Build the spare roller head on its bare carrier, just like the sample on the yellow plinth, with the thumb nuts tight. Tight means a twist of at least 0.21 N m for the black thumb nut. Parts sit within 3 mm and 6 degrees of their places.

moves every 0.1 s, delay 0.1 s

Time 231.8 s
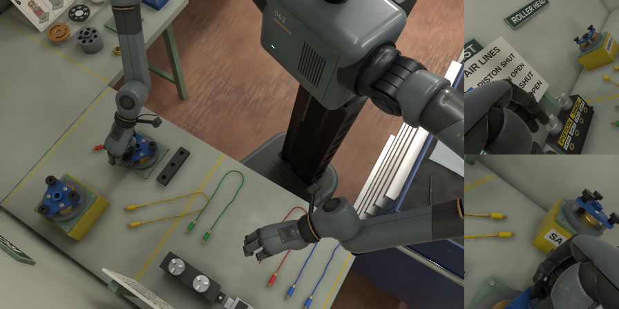C566 R416771368500600500431500428018t515530622i525565624m506565623r486543556e437660450 L514737293466593485590537522036t517479624i526427625m506427625r487460567e624651302

hold
R499499500
R499499500501500501500 L500500500
Rt509531487
hold
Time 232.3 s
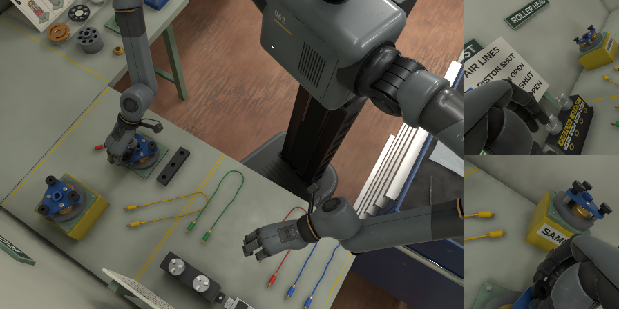C566 R416771368500600501427500431018t515530622i525565624m506565624r486543556e437660450 L514737293466593485590537522036t517479624i526427625m506427625r487460567e624651302

R499499500500501500500
R499499501500507500500
R499499501500513500500
R499499500500516500500
R499499500500516500500
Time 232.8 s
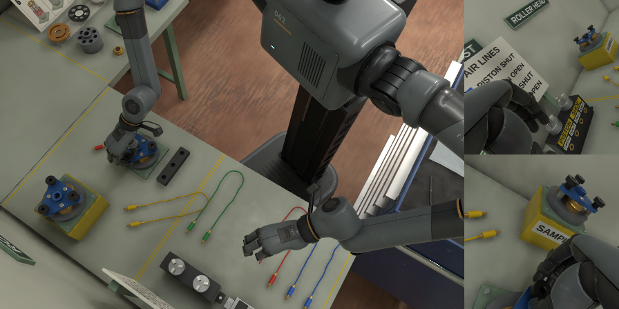C566 R416771369500600501419501441018t516531622i525565624m506565624r486543556e437661449 L514737293466593485590537522036t517479624i526427625m506427625r487460567e624651302

R499499501500510500500
hold
hold
R499499501500508501500
R499499501500514501500
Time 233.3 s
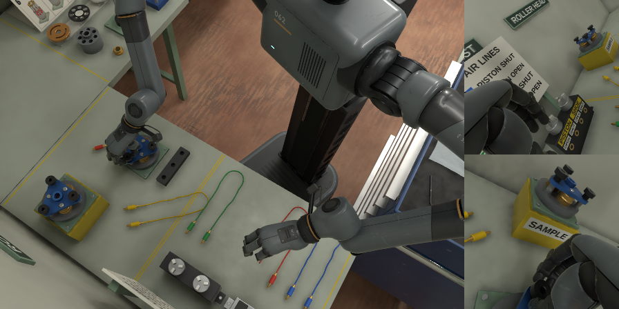C566 R416771368500600500411500454018t516531622i525565624m506565624r486543556e437662447 L514737293466593485590537522036t517479624i526427625m506427625r487460567e624651302

R499499500500516500500
R499499501500516500500
R499499501500511500500e500499491
hold
R499499501501501500500t511531487m500486494
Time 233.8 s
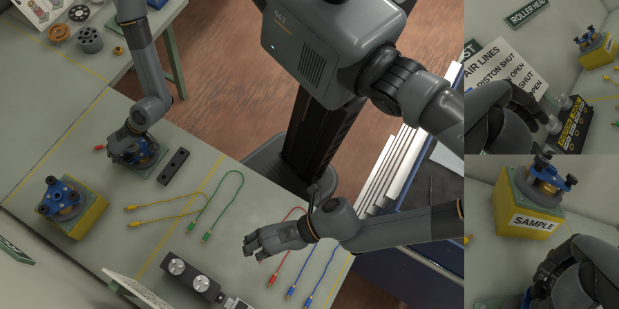C566 R416771368500600500404500473018t514531622i525565624m506565624r486543556e437663443 L514737293466593485590537522036t517479624i526427625m506427625r487460567e625652302

hold
hold
R500499501500508500500 L501500500
R500499501500514500500
R500499501500517500500
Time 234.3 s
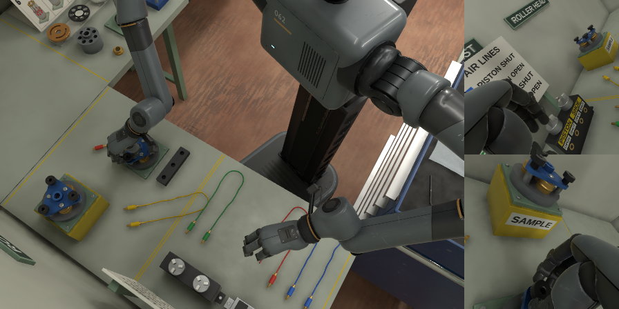C566 R416771368500600500402500480018t515530622i525565624m506566624r486543556e437663442 L514738293466593485590537522036t517479624i526427625m506427625r487460567e625652302

R500499501500516500500
R500499501500510500500
hold
hold
R499498501500499500500t509524491i499488496m500489495 L499499502
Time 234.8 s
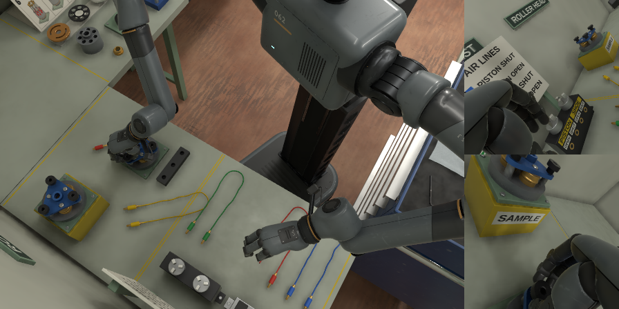C566 R416771368500600500400500496019t515530622i525565624m506566624r486543556e437665439 L514738293466593485590537522036t517479624i526427625m506427625r487460567e625651302

R498497500500496500500t503509498i500496499m500496499
Rt500499500i500501500m500501500
R499497499i500502500m500502500 L501499500
R499498499500500500500t500500499i500502500m500502500
Rt501500499i500502500m500503500
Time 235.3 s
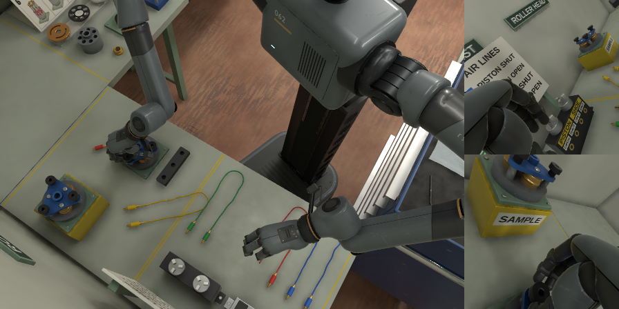C566 R415770368500600500400500493024t514526623i525567624m506567624r486543556e437664440 L514737293466593485590537522036t517479624i526427625m506427625r487460567e624651302

Rt501495500i500505500m500505500r500499502
Rt502494500r500499505
R501496499t503495501r500498506
R501485500t502498501m500501501r500498506e500487503
R501475501501497501500t501500501i500501501r500499505 L500500500
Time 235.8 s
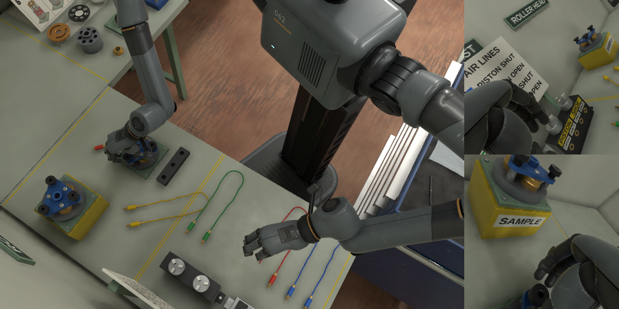C566 R415767368500600500400500493036t517520623i526572624m506572624r487540563e437662440 L514737293466593485590537522036t517479624i526427625m506427625r487460567e624651302

R501472504502489502500r500500504
R502473508503482503500
R503475512504478504500
R504478516505476505500
R504480519505476505500
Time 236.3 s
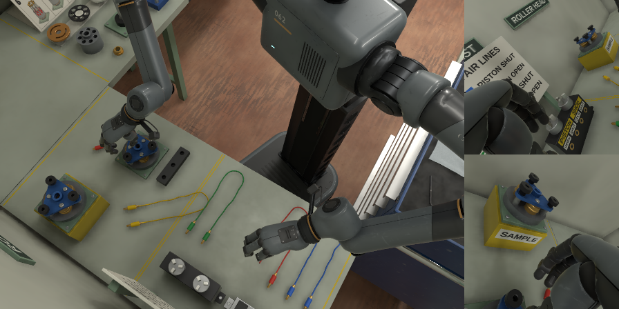C566 R416754372493600505407496465036t517521624i526573625m506573625r487540566e438654449 L514737293466593485590537522036t517479624i526427625m506427625r487460567e625651302

R504481520505476504500e510489539 L500500501
R505483522505476504500
R505484522504476504500e516494541
R504484522504476504500e518494539
R504485523504476505500e521493538
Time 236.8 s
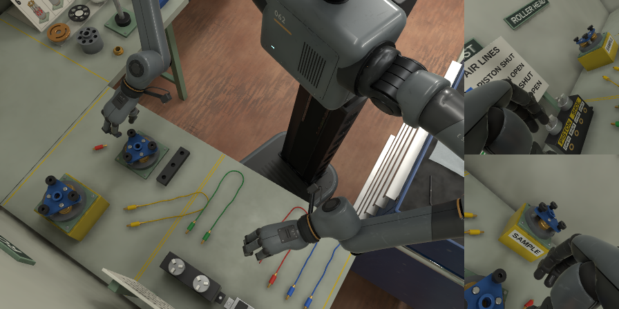C566 R418743384481598508436494423035t517521624i526572625m506573625r487540566e446647475 L514737293466593485590537522036t517479624i526427625m506427625r487460567e625652302

R505486523504476505500e523493536
R505486524505476504500e525495533 L500500499
R504486525505476504500
R504486524505477504500
R504487522505478504500
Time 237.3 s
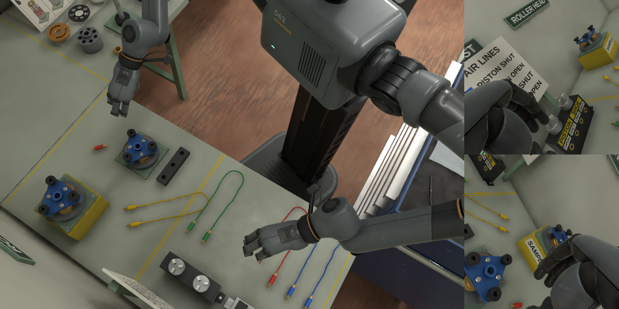C566 R421735397469595505477498403035t517521624i526572625m506573625r487540566e460644492 L514737293466593485590537522036t517479624i526427625m506427625r487460567e625652302

R503489517504482504500
R502495509502490502500
hold
hold
hold
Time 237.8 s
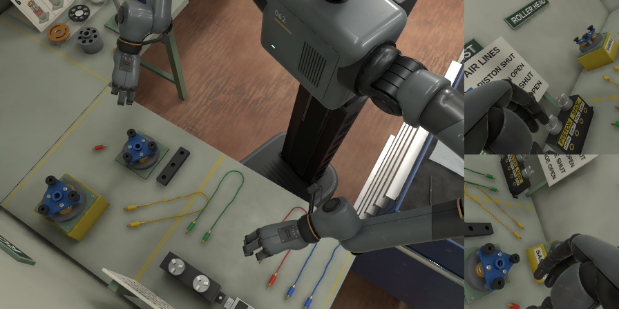C566 R422732402466594502494500400035t517521624i526572625m506573625r487540566e466643497 L514737293466593485590537522036t517479624i526427625m506427625r487460567e625652302

hold
hold
hold
hold
L500500500
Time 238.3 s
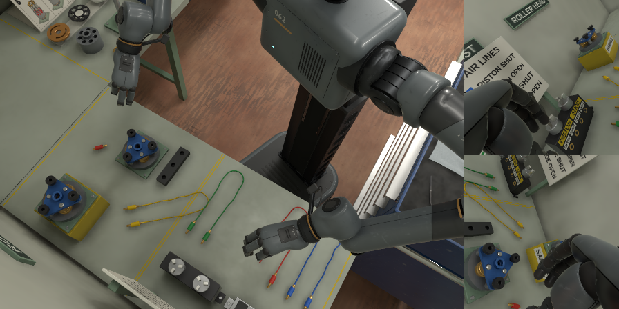C566 R422732402466594503494501400035t517521624i526572625m506573625r487540566e466643497 L514737293466593485590537522036t517479624i526427625m506427625r487460567e625652302

hold
hold
hold
hold
hold
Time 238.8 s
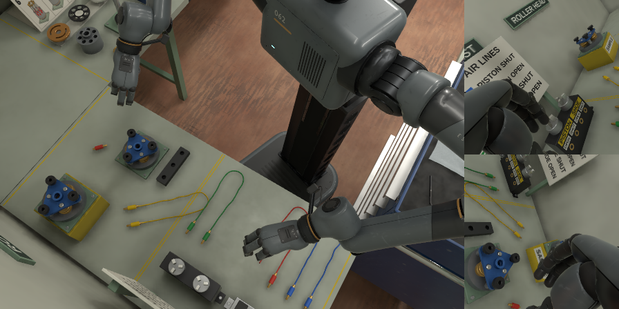C566 R422732402466594503494501400035t517521624i526572625m506573625r487540566e466643497 L514737293466593485590537522036t517479624i526427625m506427625r487460567e625651302

hold
hold
hold
hold
hold
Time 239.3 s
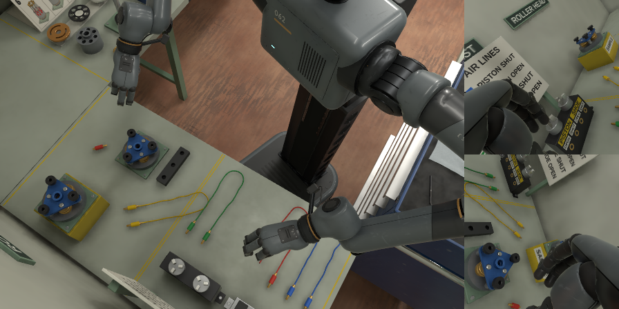C566 R422732402466594503494501400035t517521624i526572625m506573625r487540566e466643497 L514737293466593485590537522036t517479624i526427625m506427625r487460567e625651302

done
